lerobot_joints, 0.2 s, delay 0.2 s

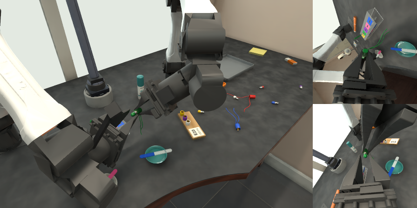R joints 24 26 112 57 13 92, 287 -4 134, -45 86 -22, 88 39 -28, 23. L joints 30 18 94 64 35 -28, 275 29 128, -38 -72 -58, 70 19 -69, 13. Camera 623 -146 447, -66 43 -61, 54 84 0
{"right_j1.pos": 24.4, "right_j2.pos": 25.8, "right_j3.pos": 111.6, "right_j4.pos": 56.6, "right_j5.pos": 13.3, "right_j6.pos": 92.4, "right_grip.pos": 30, "left_j1.pos": 30.1, "left_j2.pos": 17.7, "left_j3.pos": 94.5, "left_j4.pos": 64.4, "left_j5.pos": 35.5, "left_j6.pos": -27.7, "left_grip.pos": 17}

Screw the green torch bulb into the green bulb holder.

{"right_j1.pos": 24.7, "right_j2.pos": 30.7, "right_j3.pos": 102.2, "right_j4.pos": 57.7, "right_j5.pos": 13.4, "right_j6.pos": 47.6, "right_grip.pos": 30, "left_j1.pos": 30.1, "left_j2.pos": 17.7, "left_j3.pos": 94.5, "left_j4.pos": 64.4, "left_j5.pos": 35.5, "left_j6.pos": -27.7, "left_grip.pos": 4}
